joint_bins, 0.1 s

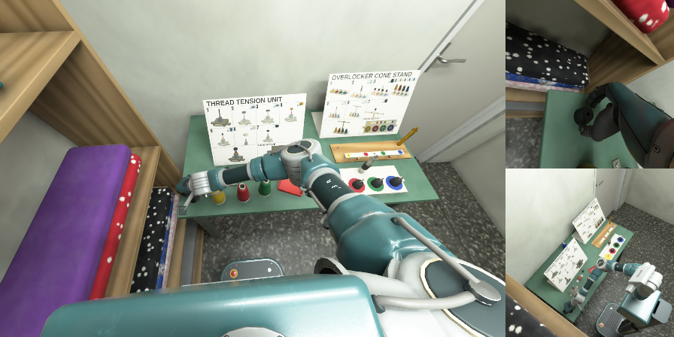R joints 58 1 -109 76 -147 35 -134, 423 228 30, 0 0 -100, 51 86 0, 42, tips 15 19 124, 24 76 125, 6 76 125, -10 40 66, -21 40 60. Torso joints 834. Base. Head -5 60. Camera 120 -6 758, 49 -4 -87, -9 -100 0

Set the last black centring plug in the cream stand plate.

128 128 128 127 128 128 128 91 128 129 128 128 128 128 128 128 128 128 128 128 128 128 128 128 128 128 128 128 128
